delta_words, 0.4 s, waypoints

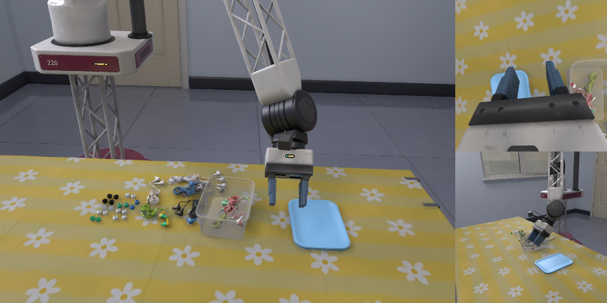R 132 450 603, -5 71 -71, -100 0 7, 50. Camera 558, 1 49 87, 100 -2 0

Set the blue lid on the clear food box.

R right 70 down 47 near 46 tipnear 1 ccw 1
